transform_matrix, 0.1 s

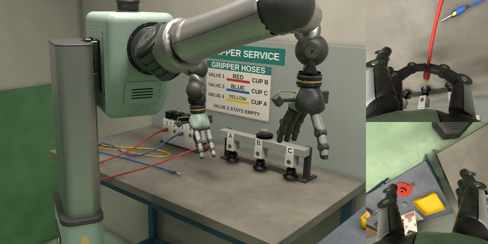R 403 -356 311, 0 0 -100, 0 100 0, 126, tips 0 -75 145, 23 74 147, 0 74 147, -23 74 147. L 394 249 108, 5 -11 -99, 10 99 -11, 0, tips 0 11 128, 23 -78 145, 0 -7 131, -23 -84 143. Base. Camera -274 -1223 645, 36 90 -25, 93 -37 0
right matrix: -1.000 0.000 -0.002 0.403 0.000 1.000 -0.002 -0.356 0.002 -0.002 -1.000 0.311; gripper: 0.126; thumb: 0.000 -0.075 0.145; index: 0.023 0.074 0.147; middle: 0.000 0.074 0.147; ring: -0.023 0.074 0.147
left matrix: -0.993 0.104 0.049 0.394 0.098 0.989 -0.112 0.249 -0.060 -0.106 -0.993 0.108; gripper: 0.000; thumb: 0.000 0.011 0.128; index: 0.023 -0.078 0.145; middle: 0.000 -0.007 0.131; ring: -0.023 -0.084 0.143
base: 0.000 0.000 0.000

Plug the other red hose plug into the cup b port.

right matrix: -1.000 0.000 -0.002 0.403 0.000 1.000 -0.001 -0.356 0.002 -0.001 -1.000 0.311
left matrix: -0.993 -0.096 0.067 0.443 -0.103 0.989 -0.108 0.214 -0.056 -0.114 -0.992 0.106; thumb: 0.000 -0.006 0.116; middle: 0.000 0.021 0.107; ring: -0.023 -0.088 0.140
